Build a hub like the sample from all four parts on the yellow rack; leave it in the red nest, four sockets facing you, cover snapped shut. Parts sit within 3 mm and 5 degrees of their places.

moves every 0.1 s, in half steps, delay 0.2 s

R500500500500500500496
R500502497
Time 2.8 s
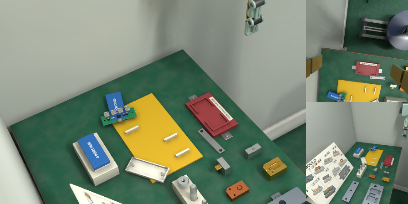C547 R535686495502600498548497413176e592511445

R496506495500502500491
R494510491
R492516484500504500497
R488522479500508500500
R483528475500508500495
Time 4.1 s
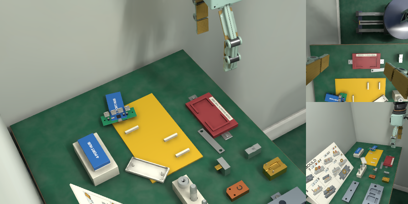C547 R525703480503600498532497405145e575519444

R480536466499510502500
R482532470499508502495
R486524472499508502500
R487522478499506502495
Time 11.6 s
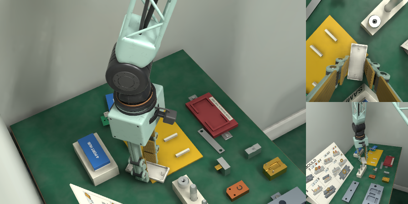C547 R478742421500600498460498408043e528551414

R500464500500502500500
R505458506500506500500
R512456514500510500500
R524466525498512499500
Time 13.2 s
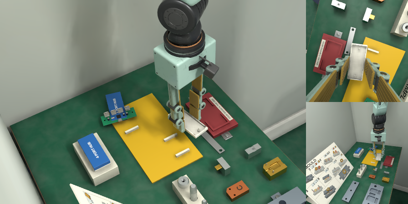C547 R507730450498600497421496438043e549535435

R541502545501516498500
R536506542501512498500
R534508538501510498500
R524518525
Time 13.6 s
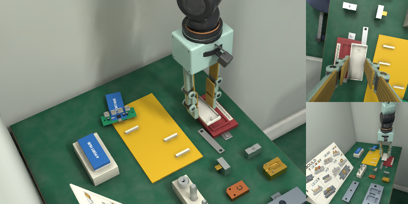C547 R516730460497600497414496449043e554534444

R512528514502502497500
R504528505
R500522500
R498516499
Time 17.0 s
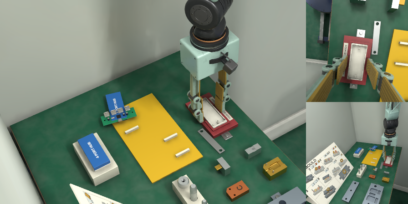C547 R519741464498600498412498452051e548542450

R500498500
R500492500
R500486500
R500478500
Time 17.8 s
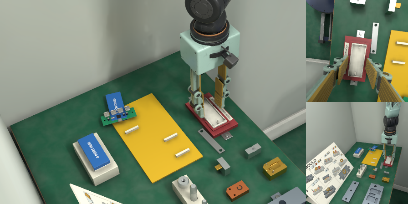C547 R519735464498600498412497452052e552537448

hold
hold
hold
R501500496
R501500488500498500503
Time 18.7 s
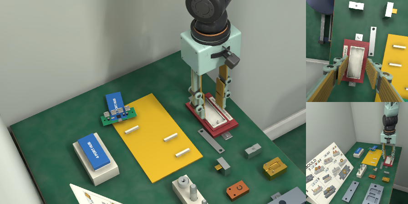C547 R519734459498600498413498451055e552536444

R505502442499496502500
R504502441499496502495
R504504444498496499500
R501506448498496499495
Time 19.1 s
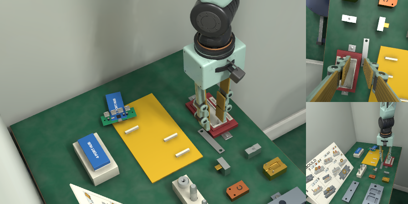C547 R521734447498600499414497448034e549535437

R502518464498496499500
R500528480497496500500
R499528494
R500518500
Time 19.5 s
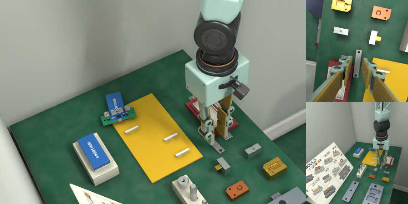C547 R521738439498600499416498446029e545537432

hold
R498500499500500500503
hold
R500500500
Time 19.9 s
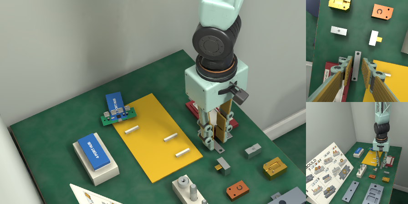C547 R521740439498600498416497446029e543539433

hold
R500500500500500500495
hold
hold
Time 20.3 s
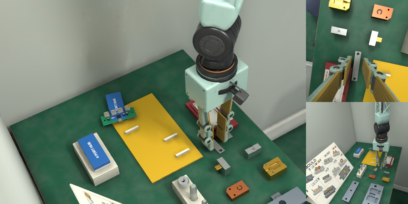C547 R521740439498600498416497446032e543539433

R500502500
R501504498
R501508498
R501510498
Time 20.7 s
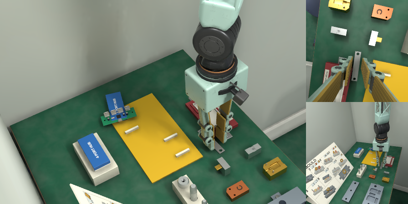C547 R521741439498600498416497446027e543540433

R501512498
R501510498
R500508500
R500506500
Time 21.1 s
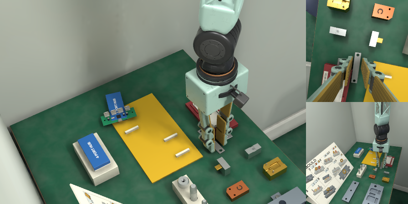C547 R521743439498600498416497446027e541542433

hold
hold
hold
hold
R500502500500500500483
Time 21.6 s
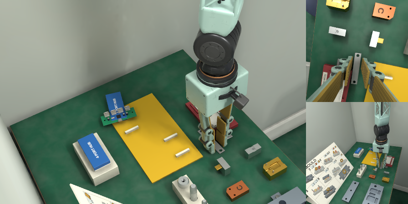C547 R521744439498600498416497446027e540542433

hold
hold
hold
hold
hold
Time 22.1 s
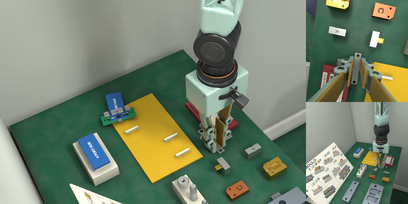C547 R521744439498600498416497446017e540542433

R500496500
R499492502
R499482502
R499476502
R503468502
R502464507
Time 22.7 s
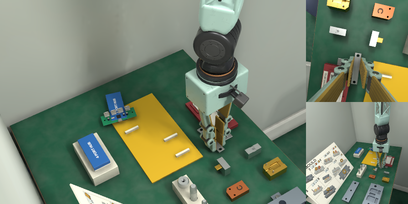C547 R521741439498600498416497446017e543539433

R500464520
R498472533498504499500
R500484544
R503496550500504500500
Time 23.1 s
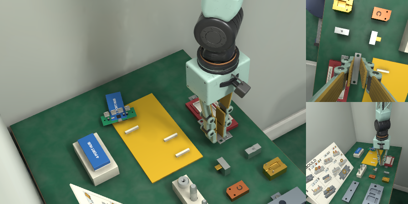C547 R521734442498600498416497446017e550534434

R502502551503506500500
R503502550503506500500
R502500544503504500500
R502500538502504501500
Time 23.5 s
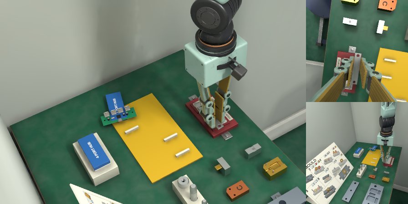C547 R521733453498600497414497449017e552534441

R500508527
R500516517503502500500
R500516507
R502510501
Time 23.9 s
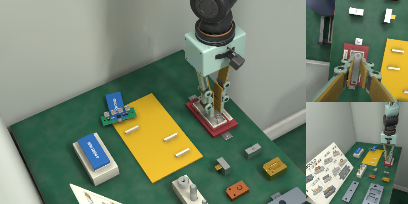C547 R521734460498600497413497451017e552536446

R501506498
hold
hold
hold
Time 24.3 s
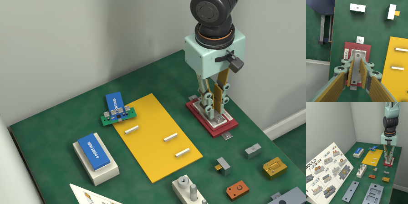C547 R521736460498600498412497452017e551537446

R500502500
R498504499
R498506499
R500508497
R501508498
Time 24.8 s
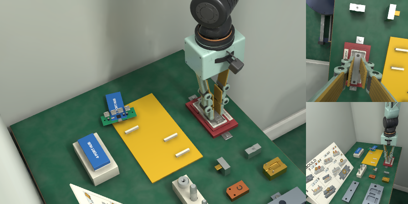C547 R521737460498600498412497452017e550538446

R501510498
R500506500
R498504499
hold
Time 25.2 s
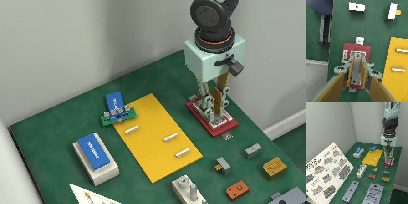C547 R521739460498600498412497452017e549540447

hold
hold
R500500503
hold
hold
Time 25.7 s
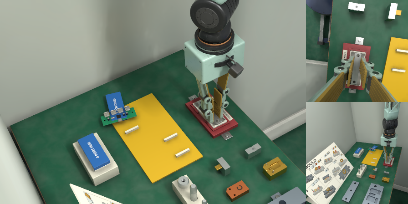C547 R521739460498600498412497452017e549540447

R502500501
hold
hold
hold
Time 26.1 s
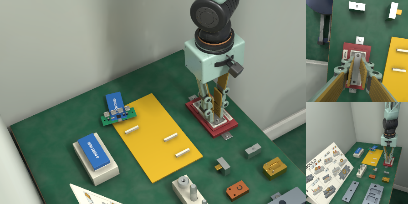C547 R521739460498600498412497452017e549540447

R500500500500500500515
R500500500500500500509
hold
hold
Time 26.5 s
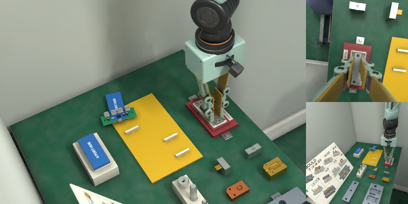C547 R521739460498600498412497452023e549540447

hold
R499498502
R498496503
R499490502
R499486502500500500510
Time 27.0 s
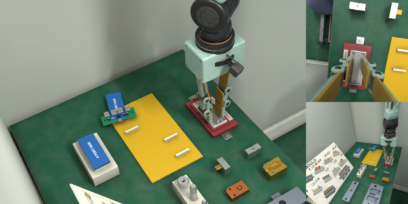C547 R521739460498600498412497452026e549539447

R499482502
R498480503500500500520
R499482502
R499484502500500500509
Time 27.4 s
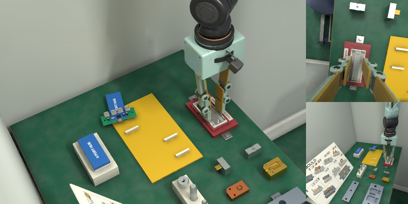C547 R521735461498600498412497452042e552537446

R499490502
R499494502
R499498502
hold
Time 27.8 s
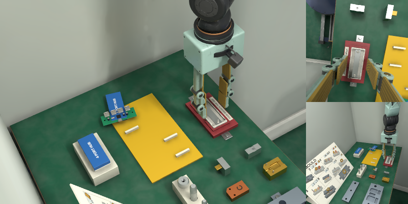C547 R521732461498600498412497452056e554535445

hold
hold
R497500500500498500505
R496500502500496500504
R492500501500494500500
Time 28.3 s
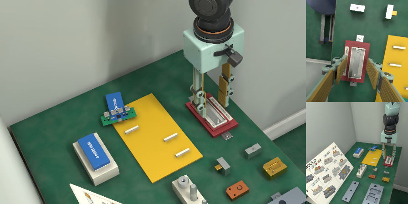C547 R520732461498600498413497451056e554535445

R486500502500490500505
R479500505500486500500
R478500506500484500504
R475498504500482500500
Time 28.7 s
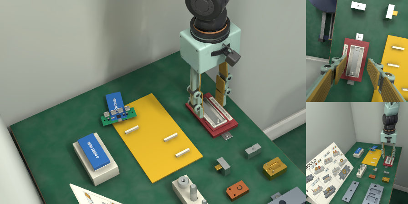C547 R518732462498600498417497445062e553536445

R470498503500478500500
R466502505500474500500
R464504506499472502503
R461502506499472502500
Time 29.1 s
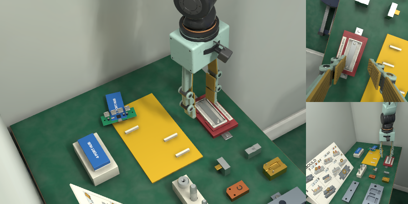C547 R512732463499600498427498432064e550537445

R461500509502470501503
R458502509502468501500
R457502508500468503500
R456502510499466502500
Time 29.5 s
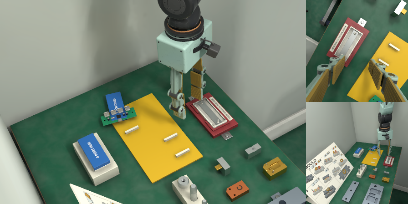C547 R503732465500600497445498417070e547540444

R456502510499466502504
R456502510500468503500
R458500506502468501500
R461500506502468501500
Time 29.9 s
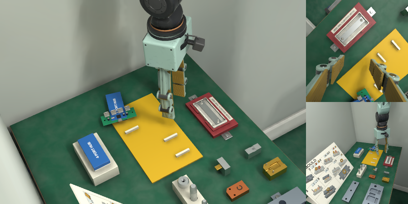C547 R494733467501600497468497405074e544544445

R460504508500468503503
R461502509500470503500
R462502507500474503503
R465502507500476503500
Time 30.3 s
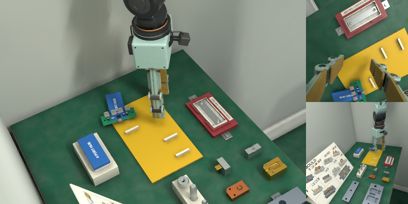C547 R486733469501600497492497400077e540547444

R470504508500476503500
R472502507500480500500
R477500508502484501504
R482500504500486503500
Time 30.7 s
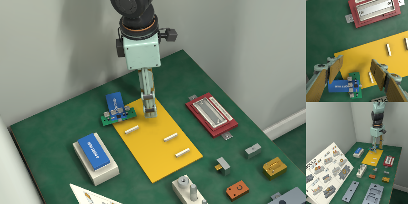C547 R479734471502600497510497401080e537550445

R486500502500488503500
R489500502
R494500501500496500500
hold
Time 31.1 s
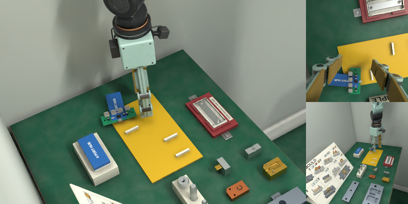C547 R476734472501600497518497402084e536552445

R500500500500500500504
hold
hold
R500500500500500500497
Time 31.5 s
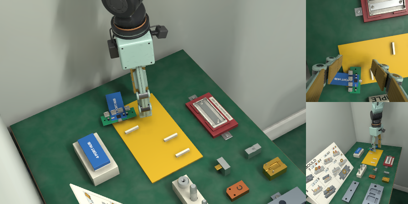C547 R475733472502600497519497402088e536552445

hold
hold
R497500498500498500488
R492500497500496500480
